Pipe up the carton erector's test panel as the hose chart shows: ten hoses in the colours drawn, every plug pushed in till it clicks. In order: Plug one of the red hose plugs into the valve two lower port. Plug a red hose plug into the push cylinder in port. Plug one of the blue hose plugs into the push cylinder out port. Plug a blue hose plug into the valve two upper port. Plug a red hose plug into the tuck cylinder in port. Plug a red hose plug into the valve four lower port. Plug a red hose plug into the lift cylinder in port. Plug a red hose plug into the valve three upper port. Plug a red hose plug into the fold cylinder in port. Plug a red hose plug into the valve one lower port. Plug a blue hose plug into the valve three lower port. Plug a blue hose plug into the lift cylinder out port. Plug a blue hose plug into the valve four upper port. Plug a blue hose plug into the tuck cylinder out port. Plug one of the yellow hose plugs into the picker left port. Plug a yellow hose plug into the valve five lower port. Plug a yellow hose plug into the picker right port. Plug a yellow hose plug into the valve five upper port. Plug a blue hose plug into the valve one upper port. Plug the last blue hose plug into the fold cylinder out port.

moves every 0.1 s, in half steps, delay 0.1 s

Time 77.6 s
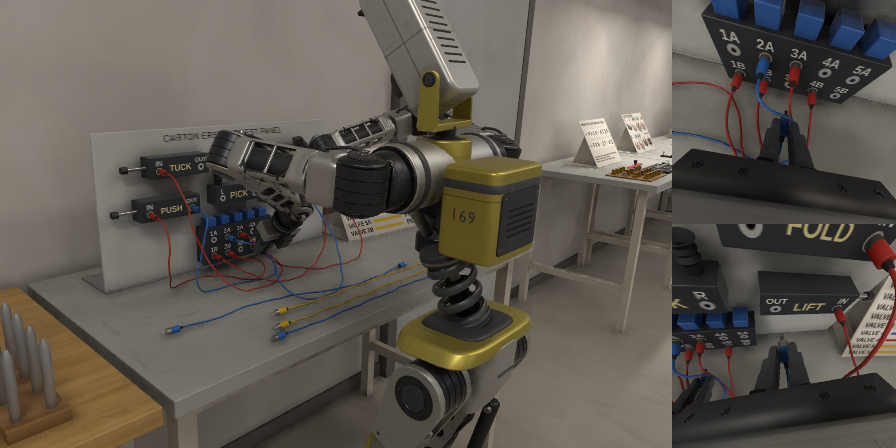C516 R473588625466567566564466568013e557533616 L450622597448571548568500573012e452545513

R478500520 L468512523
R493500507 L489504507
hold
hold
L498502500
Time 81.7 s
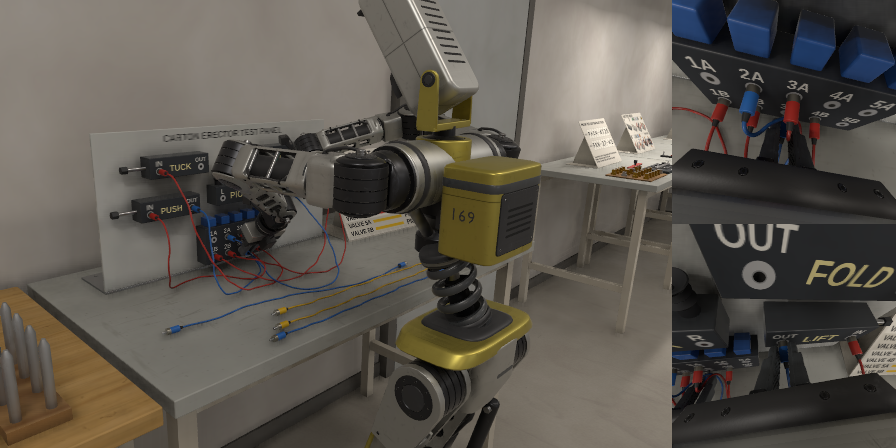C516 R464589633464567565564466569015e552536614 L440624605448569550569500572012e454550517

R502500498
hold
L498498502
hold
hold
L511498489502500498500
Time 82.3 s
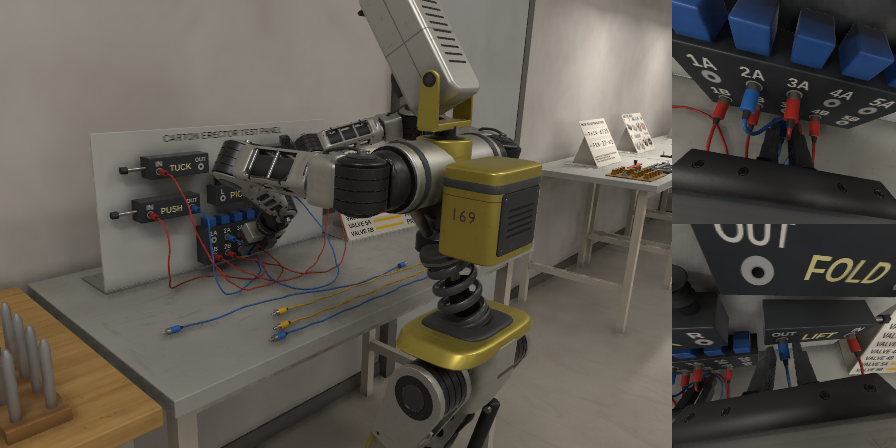C516 R464589632465567566564466569024e552536614 L441624605448570550569500572012e454550517

L524498476505500494500
L520500480507500489500
L509502493511500485500
L502502500514500481500
L502502500514500481500
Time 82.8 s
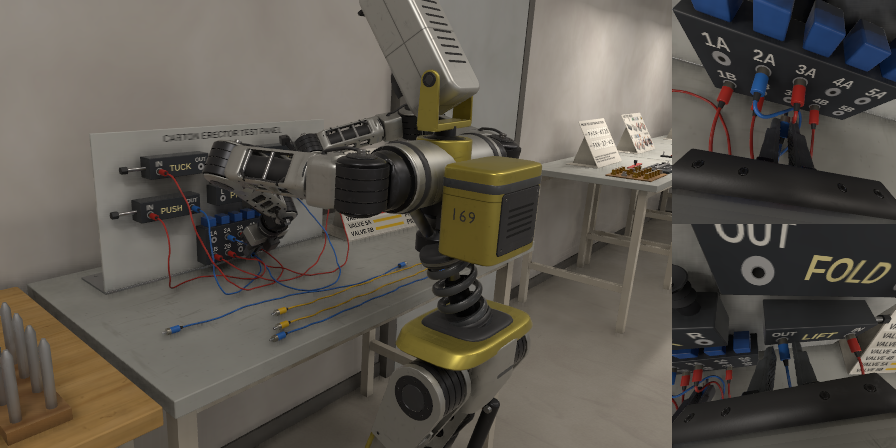C516 R464589632465567566564466569024e552536614 L444624601455571555569489572012e451550512

L500500498514500481500
L502502498514500481500
L502502500512502483500
L502500500514502483500
L502500498514500481500
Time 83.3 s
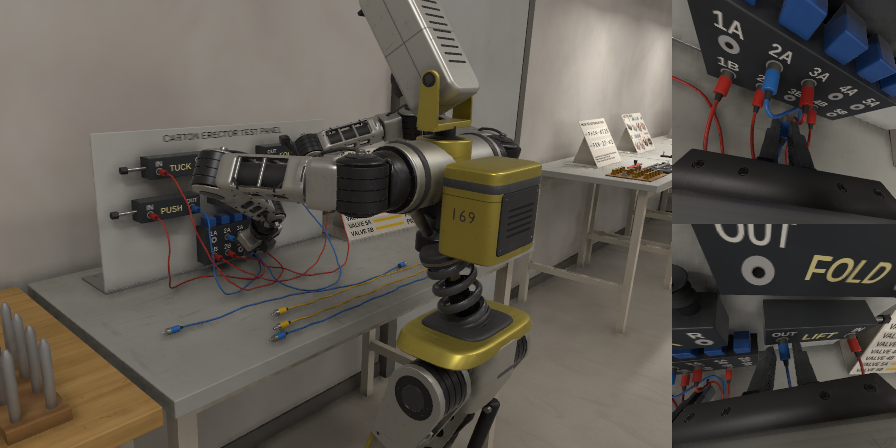C516 R464589632465567566564466569024e552536614 L444624601467570564566468568012e446553505

L502502498514500481500
L500500500513502485500
L500500500511502487500
hold
hold
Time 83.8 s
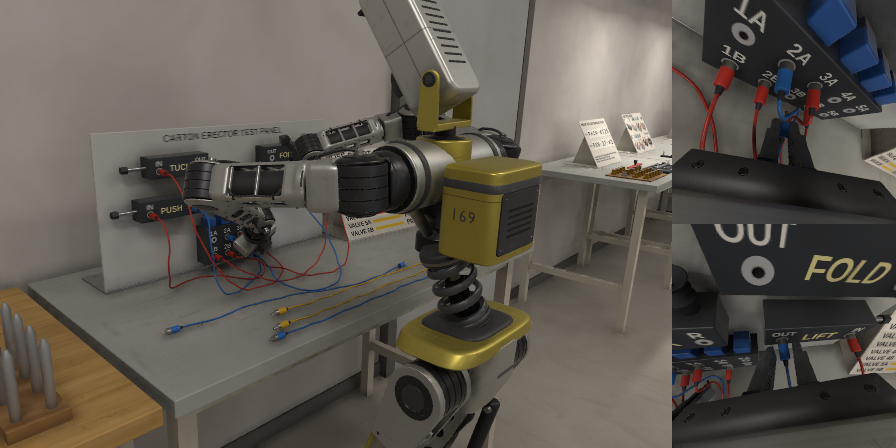C516 R464589632465567566564466569024e552536614 L445624601478566572560451563012e444557498

L500502500500500498500
hold
hold
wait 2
L502498500
hold
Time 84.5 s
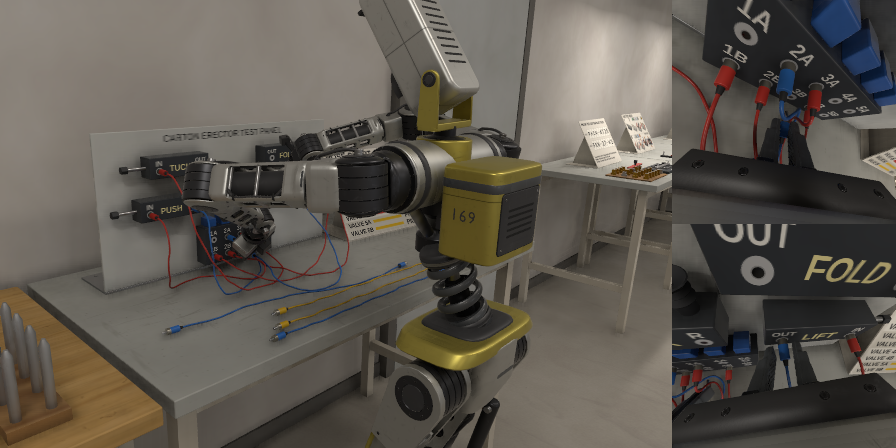C516 R464589632465567566564466569024e552536614 L445625601479566572559450563012e443557498

L502498500
hold
hold
L487498513e505490514
L474498524e510484527
L474498526e510490525
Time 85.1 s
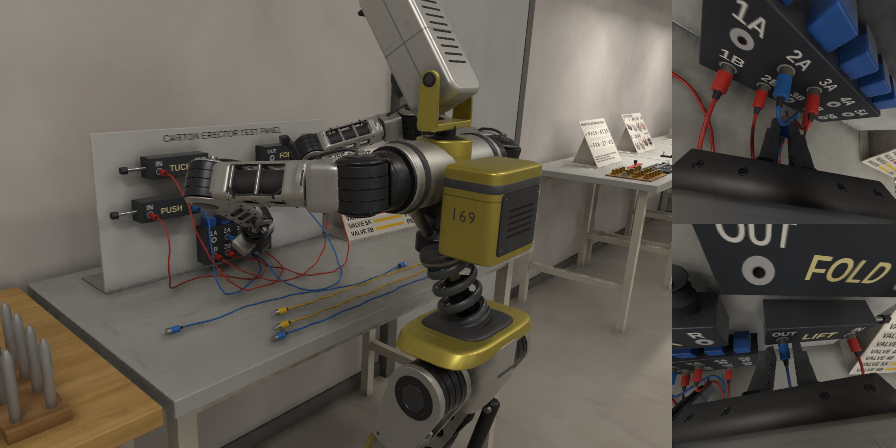C516 R464589632465567566564466569024e552536614 L443624603479566572559450563012e444556499

L478498520500500502500e508494519
L474498520
L472498522
L470498521
hold
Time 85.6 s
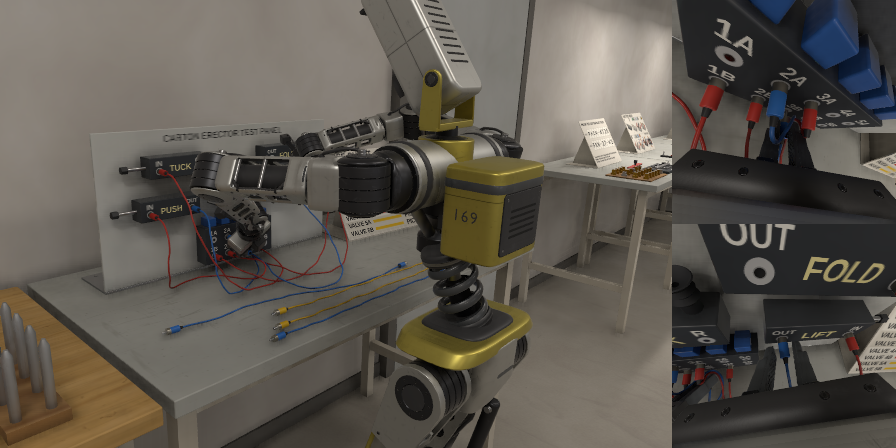C516 R465588631465566566564466569024e552536614 L441624605481567572560450562012e446554503

L470496521
hold
L472496518
L488496505
L501496492
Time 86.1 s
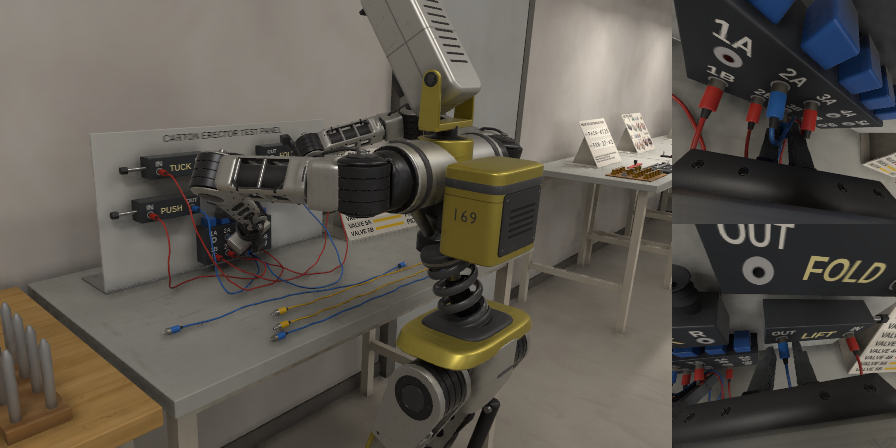C516 R465588632465567566564466569024e552536614 L441624605480567572561451562012e446554503

L505500490
L500498496
hold
hold
L500500498
L505500494
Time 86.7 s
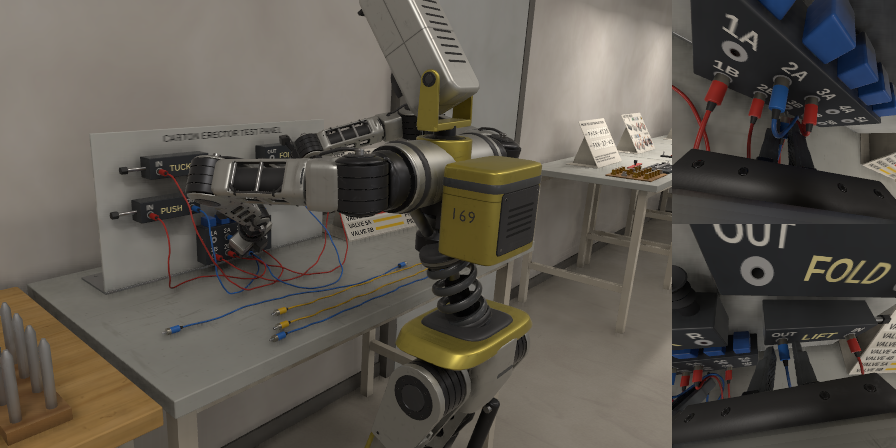C516 R464589632465567566564466569024e552536614 L442624604479566572560451563012e444555501

L509500491
L511500489
L509500493
hold
hold
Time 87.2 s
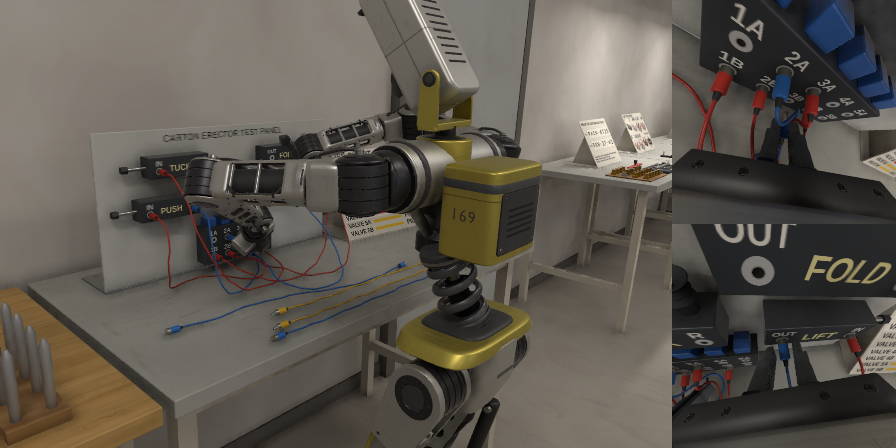C516 R464589632465567566564466569024e552536614 L444624602478566572560451563012e444556499

L491502507498504498500
L482502516496506496500
L478500520496504496500
L478500520
L474500520
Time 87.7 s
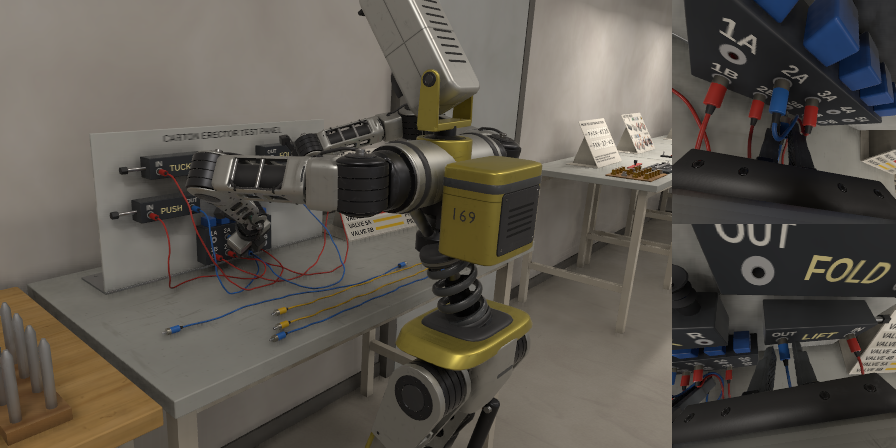C516 R465589632465567566564466569024e552536614 L442624604483568572561450562012e445553502

L470500521
L468498521
hold
hold
hold
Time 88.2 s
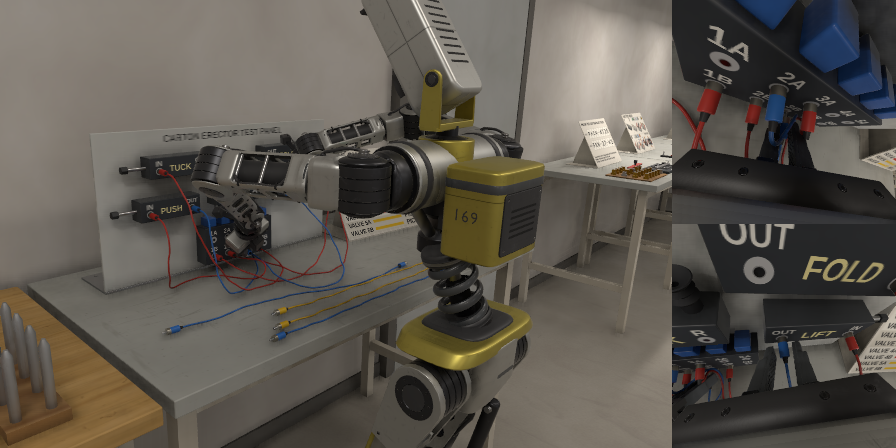C516 R465588631465566566564466569024e552536614 L441624605485568572562450561012e446552504

L486498503
L499498490
L503502490
L500500498
hold
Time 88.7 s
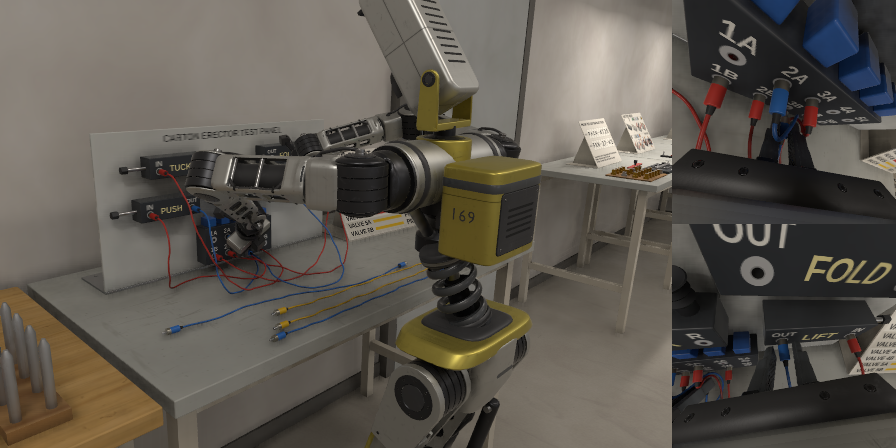C516 R464589632465567566564466569024e552536614 L442624604483568572561450562012e444553501

hold
L500500498
L502500496
L507500493
L511500489
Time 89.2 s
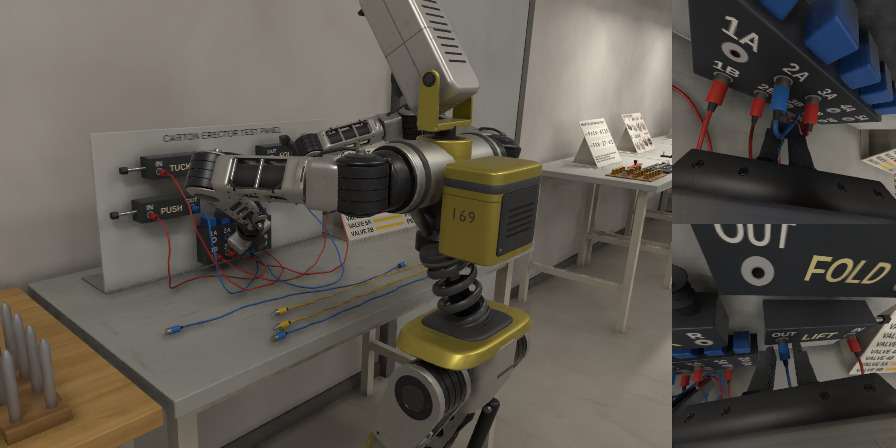C516 R464589632465567566564466569024e552536614 L442624603482568571561450562012e444553501

L509500491
hold
hold
hold
L491500509
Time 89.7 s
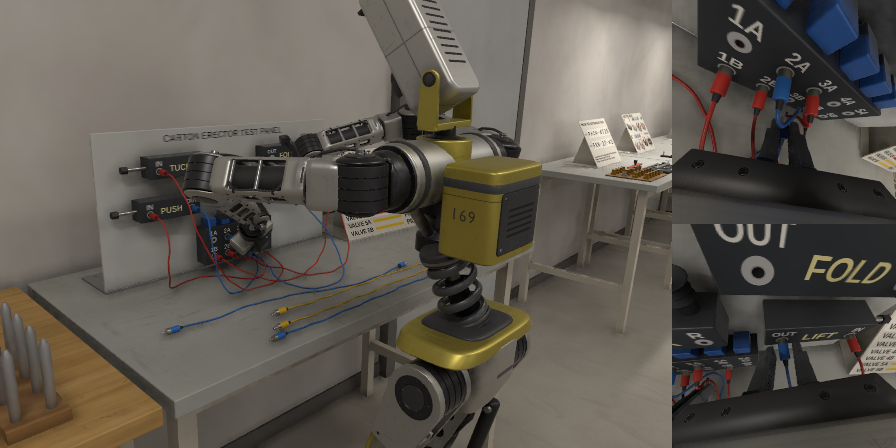C516 R464589632465567566564466569024e552536614 L444624602482568571560450562012e444554499

L482500518498502498500
L480500520e512480527
L480498518e512484527
L474498520
L470498521
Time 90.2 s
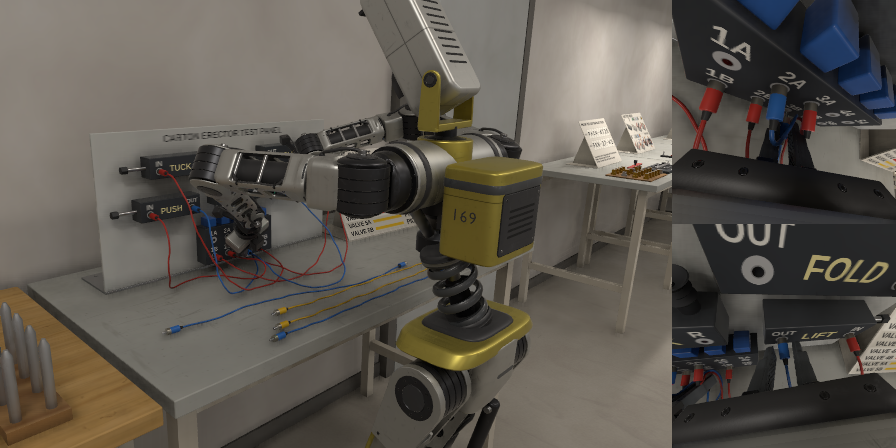C516 R465588632465567566564466569024e552536614 L441624605485568571561450561012e446551504

L468498519
L468498519
hold
hold
L486500503
L499498490
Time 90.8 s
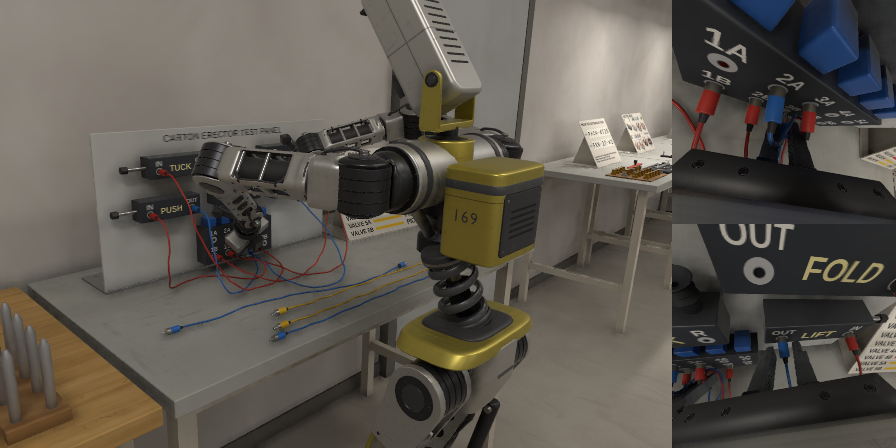C516 R465588631465566566564466569024e552536614 L441624606486569571562450560012e447550505

L503500488
hold
hold
hold
L500500500
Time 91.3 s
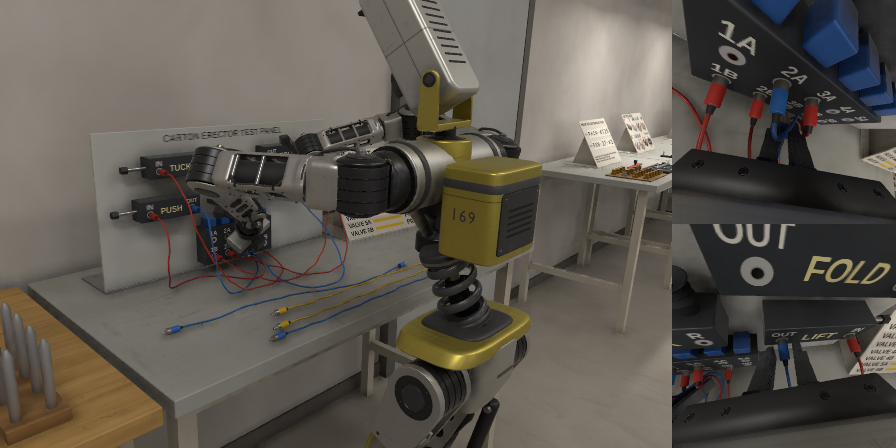C516 R464589632465567566564466569024e552536614 L442624604484568571561450562012e445551502

L502500496
L507500491
L511500489
L511500493
hold
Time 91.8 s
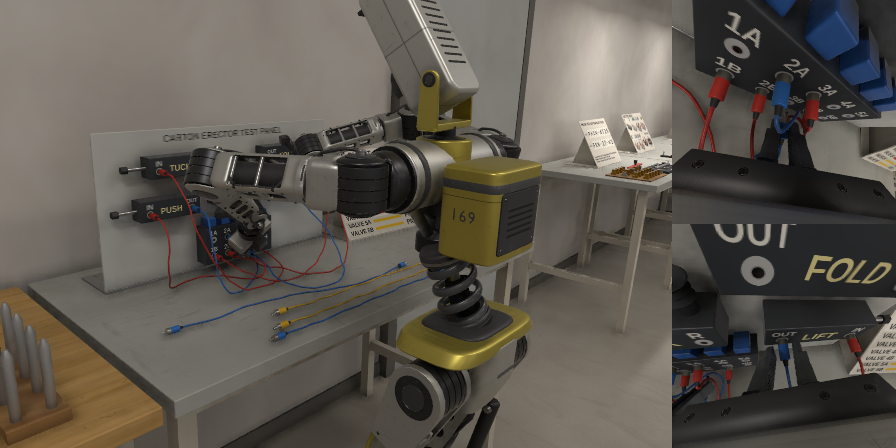C516 R464589632465567566564466569024e552536614 L444624602484568571560450562012e444552500

hold
hold
L489502507
L480502516498500500500
L478500520
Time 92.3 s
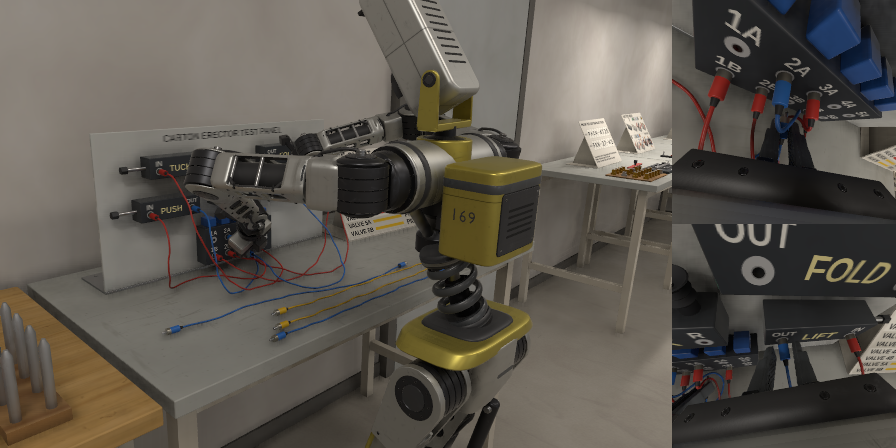C516 R464589632465567566564466569024e552536614 L442624603484569571560450562012e444552501

L480498518
L476498520
L472498522
L470496519
hold
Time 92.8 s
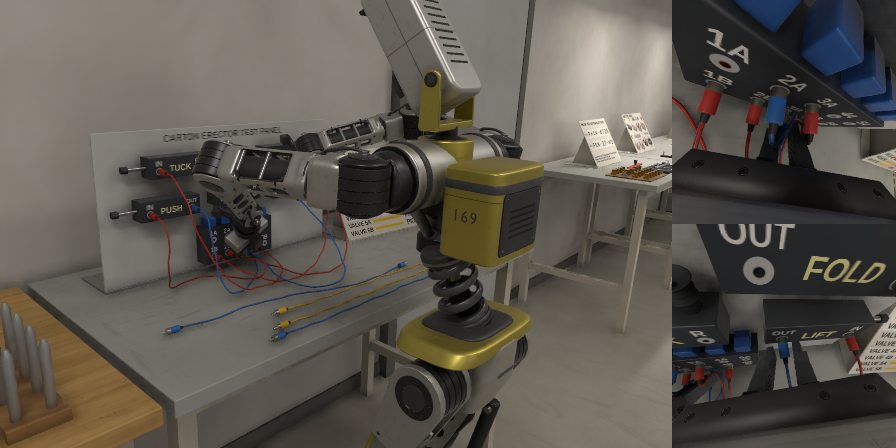C516 R465588632465566566564466569024e552536614 L441625606486570570561450562013e447549506

hold
L488496501
L501496488
L509498489
hold
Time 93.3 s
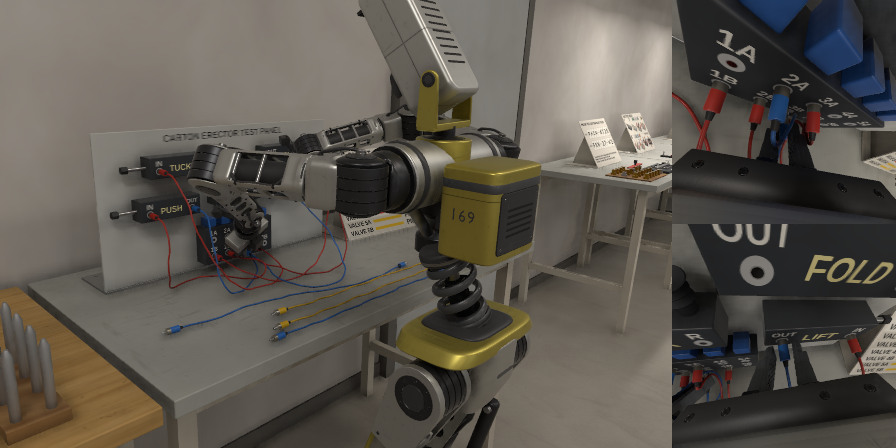C516 R464589633465567566564466569024e552536614 L441624604484569570560451563013e445551503

L504498498
hold
hold
L502500498
L504500496
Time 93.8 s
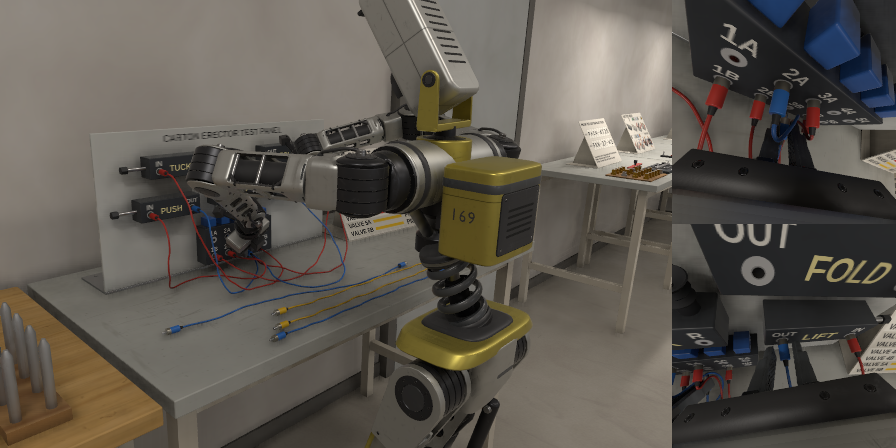C516 R464589632465567566564466569024e552536614 L442624604484569570560451563013e445551502

L509500493
L513500489
L509500491
hold
L500500498500500498500
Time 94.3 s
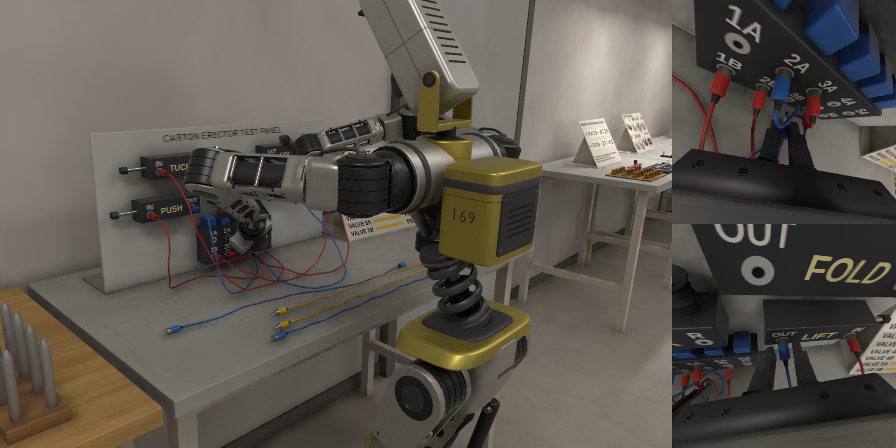C516 R464589632465567566564466569024e552536614 L444624602484569570560451563013e444552500

hold
L500500500
R503496494
R512484479
R523468464
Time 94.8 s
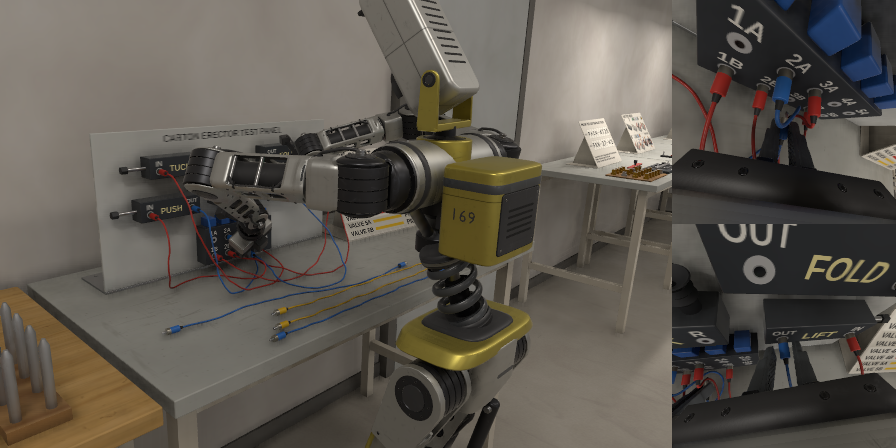C516 R465588631465567566564466569024e552535614 L444624602484569570560450562013e444552500

R531458451
R535452445e514464497
R537452443e514462495
R535454445e512466495
R528462454
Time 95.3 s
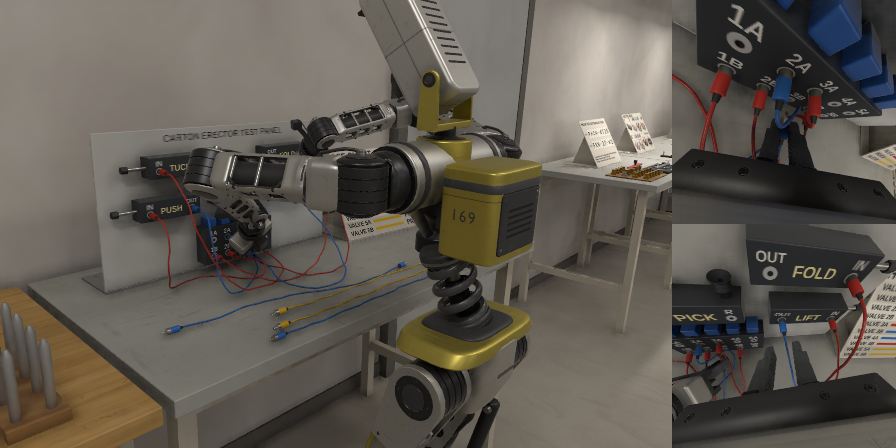C516 R474576617465567566564466569024e556527614 L444624602484569571560450562013e444552500

R521474468
R509488485
R502496496
hold
hold
L520500482495500506500
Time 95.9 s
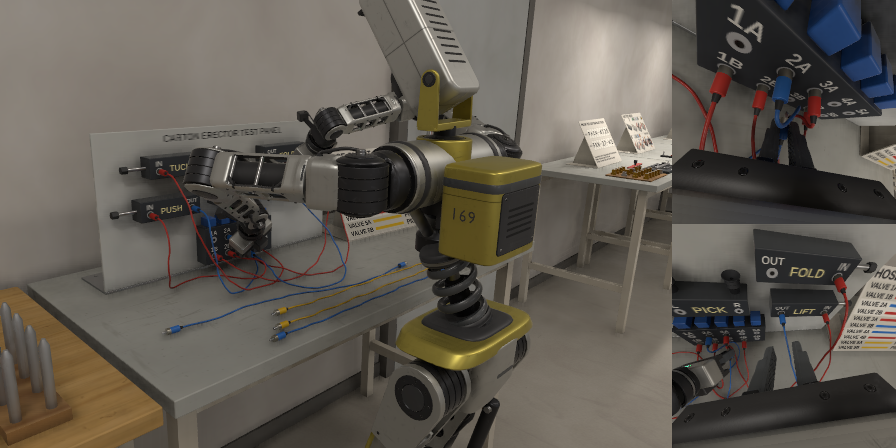C516 R478571611465567566564466569024e557523613 L444624602484569571560450562013e444552500

L540500461489500509500
L551498450485500515500
L557498445478500518500
L561498443474500520500
L561498443474500520500
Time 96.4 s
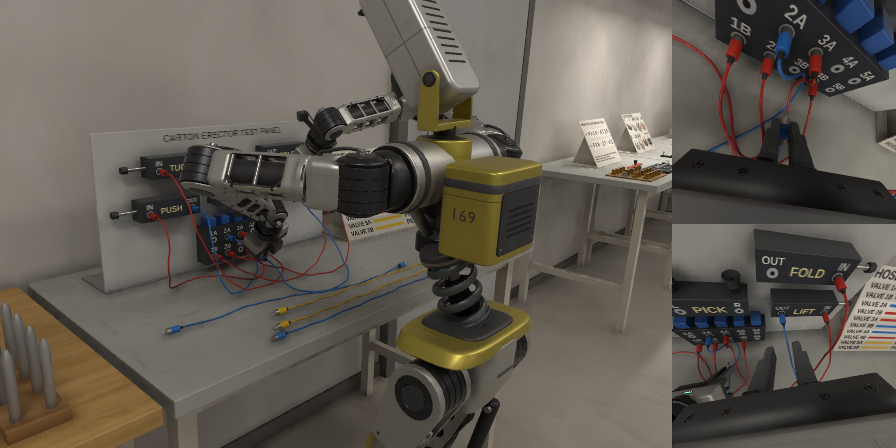C516 R478571611465567566564466569024e557523613 L455624592477575562565464567013e443549498

L562502441474500520500e517472534
L560508441474500520500e524476544
L551524450476500520500
L540540461480500516500
L522546478487498509500
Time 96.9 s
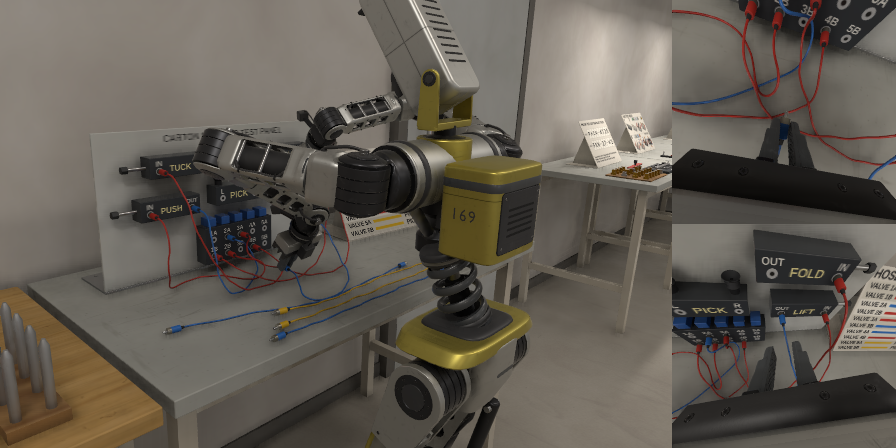C516 R478571611465567566564466569024e557523613 L471626576462581544569493572013e448544508

L509540493
L502524500
L500508500500502500500
hold
hold
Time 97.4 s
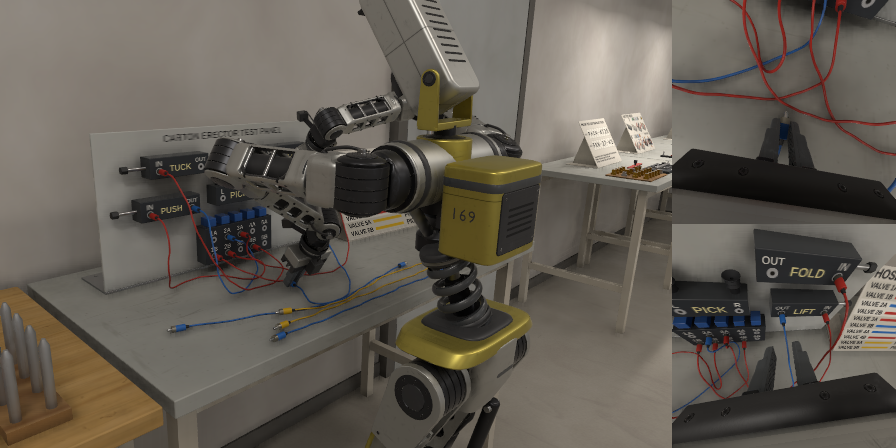C516 R478571611465567566564466569024e557523613 L474634574458582539569500573013e451549513

L500502500500500500511
hold
hold
hold
hold
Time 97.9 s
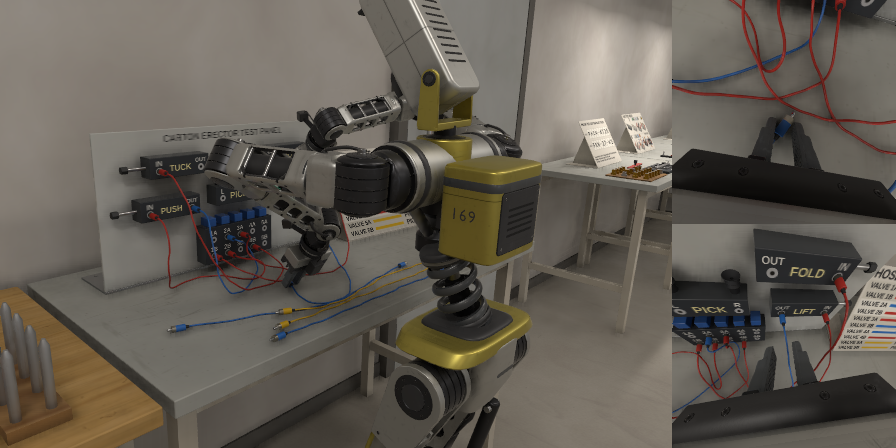C516 R478571611465567566564466569024e557523613 L474634574458582539569500573024e451549513

hold
L500482500
L500464500
L500458500
L500464500
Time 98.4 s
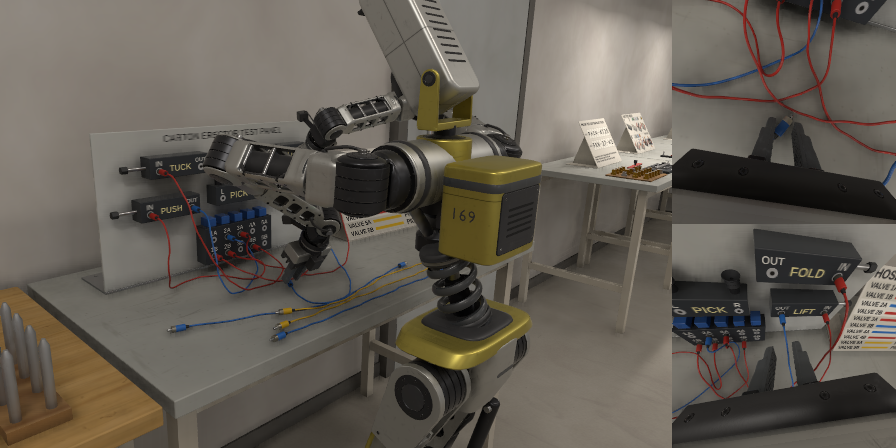C516 R478571611465567566564466569024e557523613 L474630574458582540569500573024e451546512

L500478500
hold
hold
hold
L498508500505502507508
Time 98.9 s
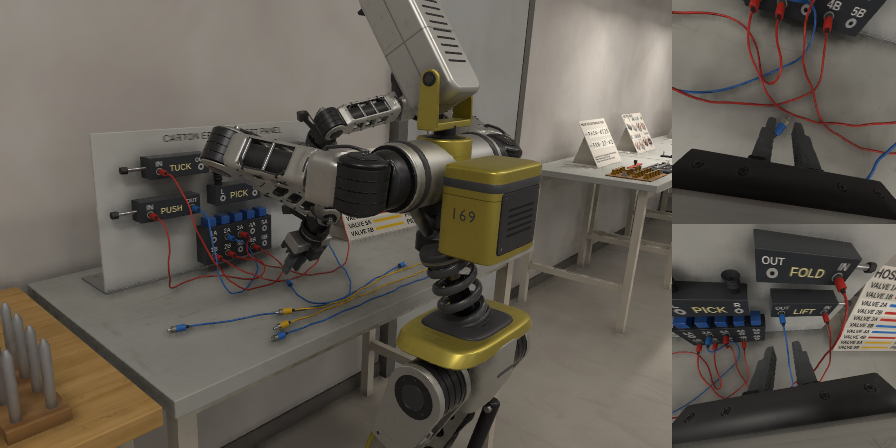C516 R478571611465567566564466569024e557523613 L474625574458582539569500573024e450543511

L496516498513504513500
L498522496515506515500
L498526498515506515500
L500530500511504511500
L500532498
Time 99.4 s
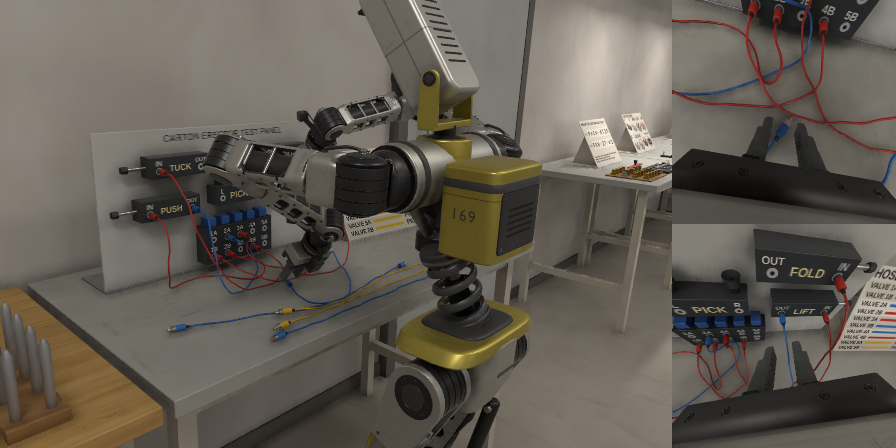C516 R478571611465567566564466569024e557523613 L473630573452572549572501570032e451548513

L500520498
L500506500
hold
hold
L500504500500500500469
hold
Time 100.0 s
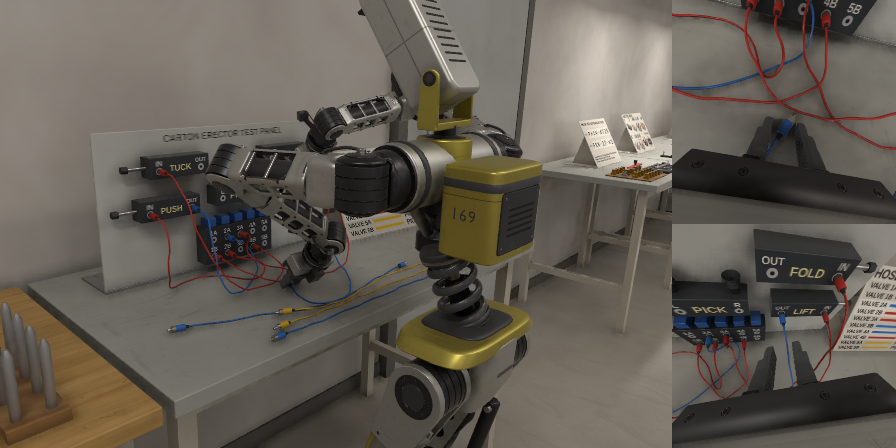C516 R478571611465567566564466569024e557523613 L473634573450570551572500570031e452552514

hold
hold
hold
hold
L494474497
L486448503498498500500
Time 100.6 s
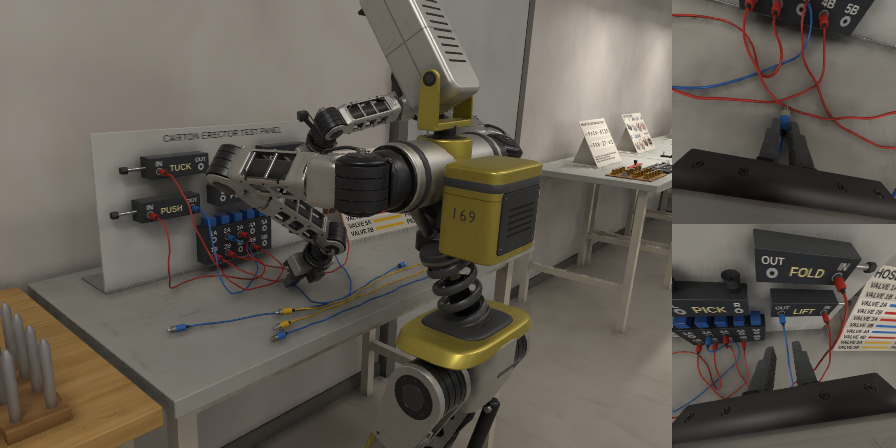C516 R478571611465567566564466569024e557523613 L473634573450570552572500569013e452552514

L463448527500496500500
R500500500 L439466549502496502500
L426482564
L424494567502496502500
L426500566
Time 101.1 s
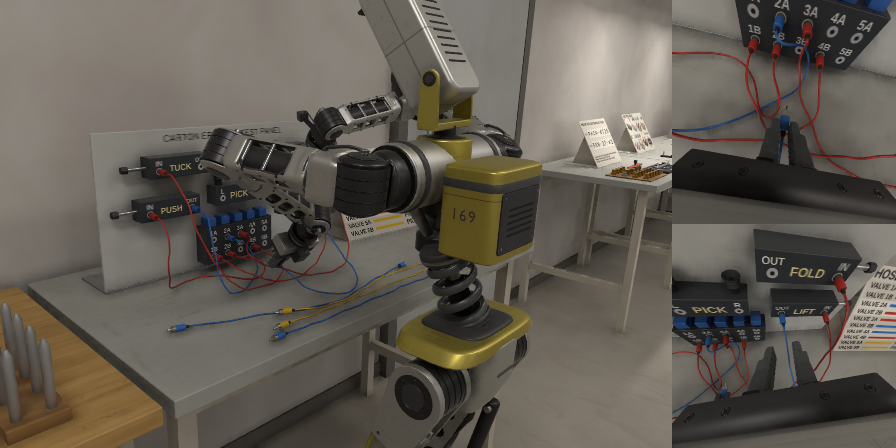C516 R478571611465567566564466569024e557523613 L461623582449570550570501571013e450544511

L434504560502498500500
L447504549
L461504537
L471502530
L482500524
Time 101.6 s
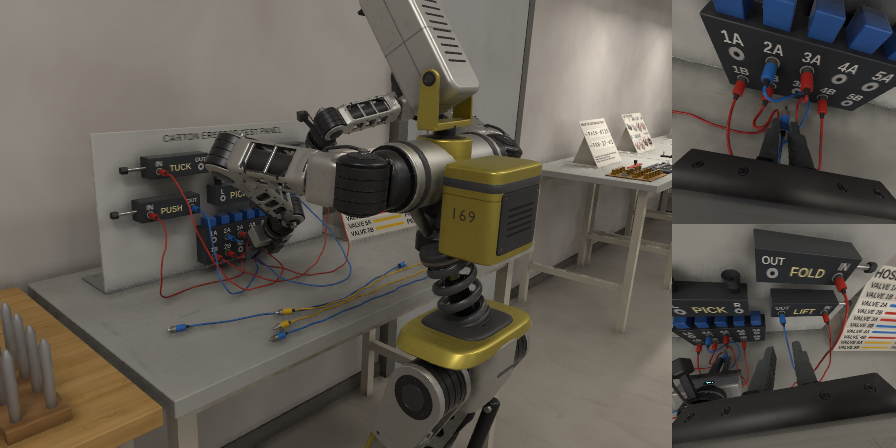C516 R478571611465567566564466569024e557523613 L445624597447569550569500573013e452547514

L494500522
L502500518
L505500511
hold
hold
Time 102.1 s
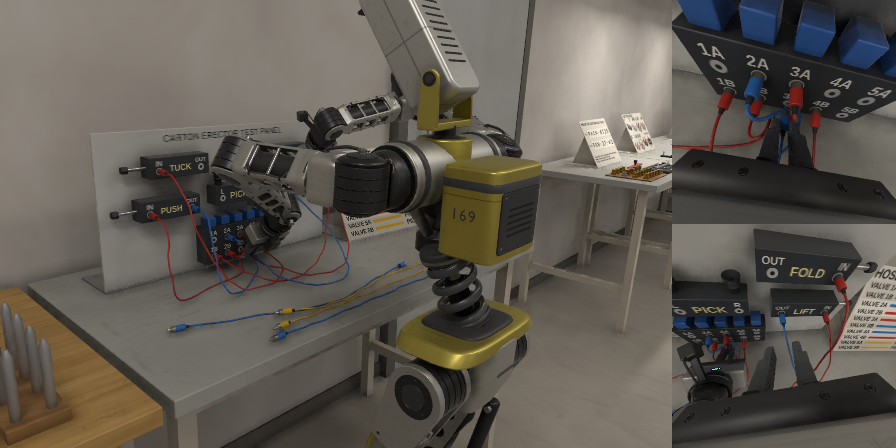C516 R478571611465567566564466569024e557523613 L443624602447569550569500573013e454548517

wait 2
L500498500500502500500
L500496502498506498500
L498496504
L493498505
L493500507
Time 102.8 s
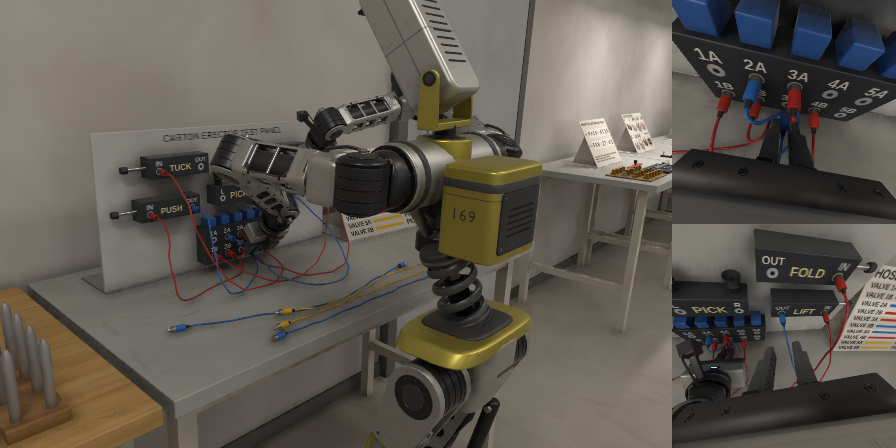C516 R478571611465567566564466569024e557523613 L442624603449570551571500571013e454547516

L491500507
hold
L493502505
hold
hold
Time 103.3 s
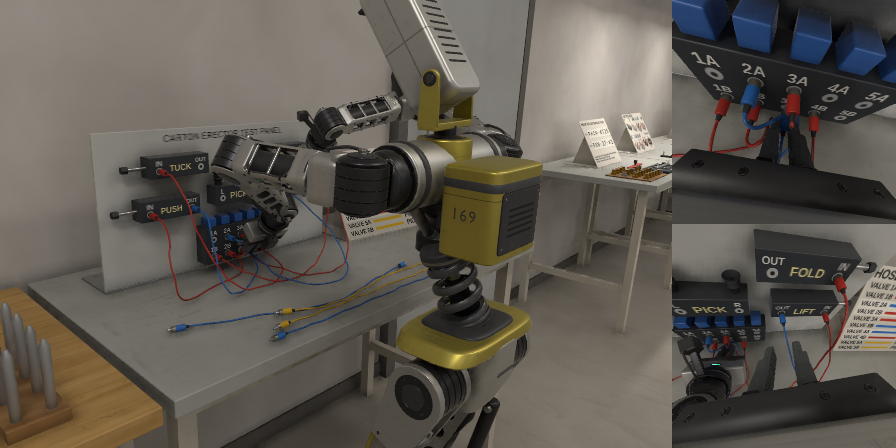C516 R478571611465567566564466569024e557523613 L442624603449570550571500571013e454548516

L485500513
L476500522
L478498520
hold
hold
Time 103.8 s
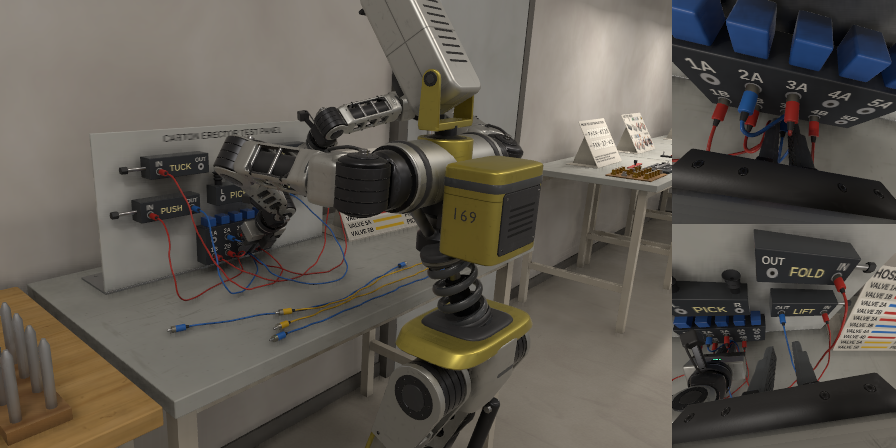C516 R478571611465567566564466569024e557523613 L441624605450571550570500571013e455548517

L485498513
hold
L487498511
L496498504
L502498496
L504500496e502492502
L504500496e502494502
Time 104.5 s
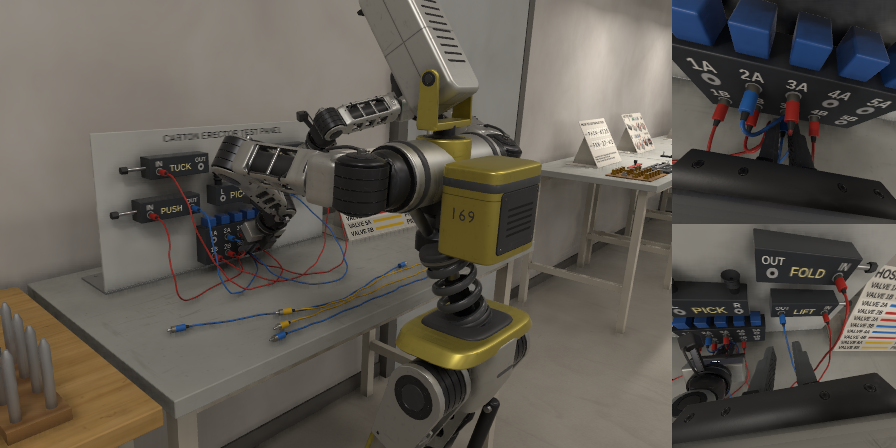C516 R478571611465567566564466569024e557523613 L441624605449570551571500571013e454548517

hold
hold
L504500496500500500511
hold
hold
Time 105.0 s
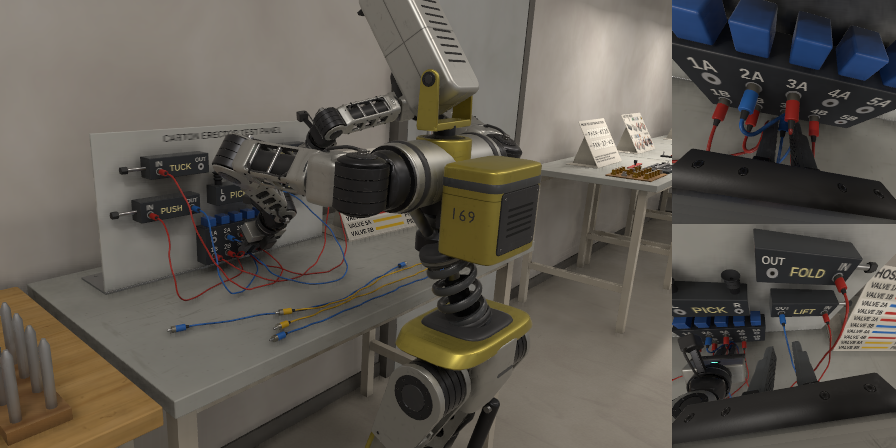C516 R478571611465567566564466569024e557523613 L441624605449569551571500571024e454547517

hold
hold
hold
R520516500498500498508 L522494478
R544534500496500496500 L544488456
R562548502493504491500 L562484441
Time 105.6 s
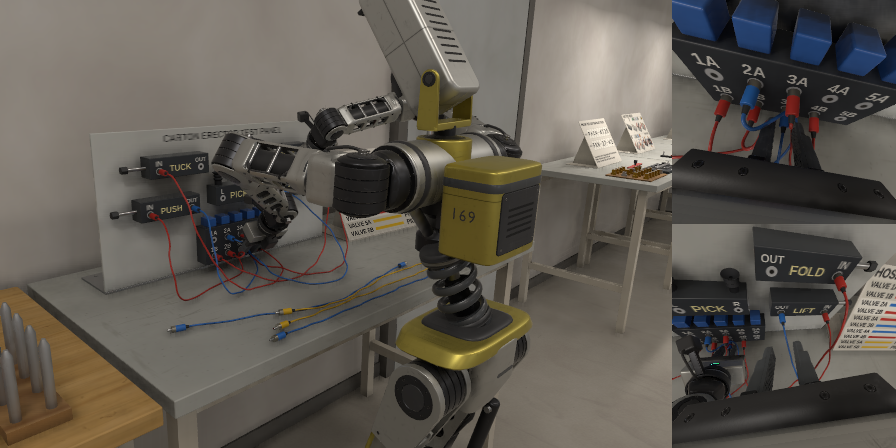C516 R479572611465567565564466569032e558524614 L443623602449569551571500571024e454546516

R572556503487508487500 L570482434
R574560503483508484500e539516518 L571482430
R574560503484510482500 L570482432
R568552502485516487500 L573482430498494500500
R560546501485522493500 L569484430498488500500e511488513
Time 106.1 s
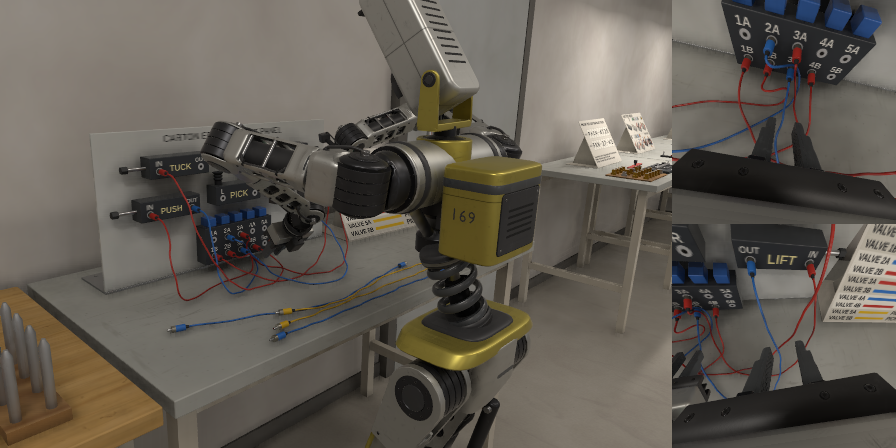C516 R499587612478578559564466569032e569529620 L462618584449569551571500571024e450541511

R548538502488528499500 L555486427500478500500
R542532502490530501500 L535488425500470500500
R538528501493530505500 L507494422498464500500
R538528501495530508500 L483498422498462500500
R538530501499530508500 L462502428498464500500
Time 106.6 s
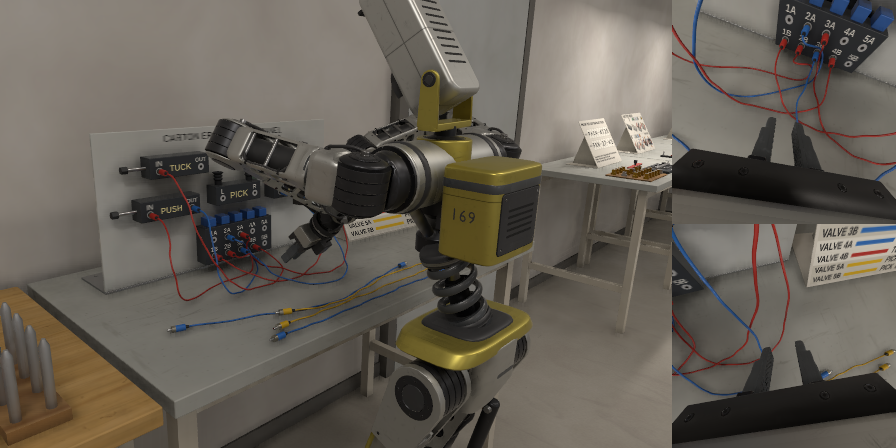C516 R512598612493584553580473554032e574535622 L473614564439569539554500584024e452540513

R538530501501528510500 L448506435498464500500
R538528501503528512500 L441506438500464500500
R540528502505528512500 L441506438500464500500
R538528501509528511500e504512502 L439506438500464500500
R538528501511528511500 L439506440500464500500
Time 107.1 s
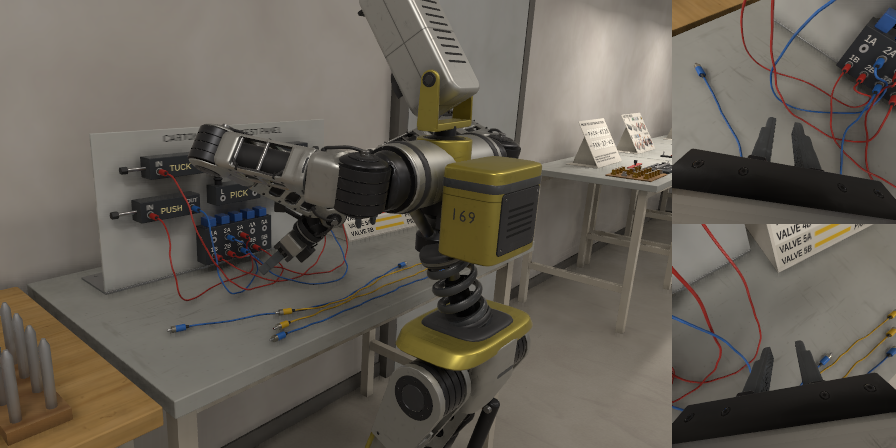C516 R523606613499583556594482529032e579541624 L460615545430570516522500598024e446542503

R536526499511526511500 L441506440498464500500
R538528499511526509500 L441506440498466500500
R538526501511528509500 L441504440500466500500
R536526501511528507500 L441506440500464500500
R538528501511528507500 L441508440500464500500
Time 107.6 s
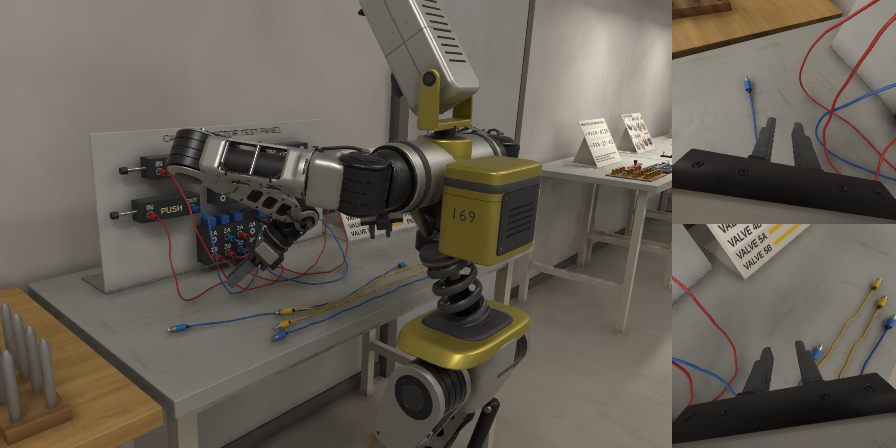C516 R533613613506577564599490502032e579547625 L443617529429570492488500599024e440542487

R538528501511528507500 L443514441500464500500
R538528499509528507500 L445518441500466500500
R538528499507528507500 L447524443500466500500
R536528501506524505500e506516501 L452526451500472500500
R532524501504516504500e510510501 L461524460500482500500
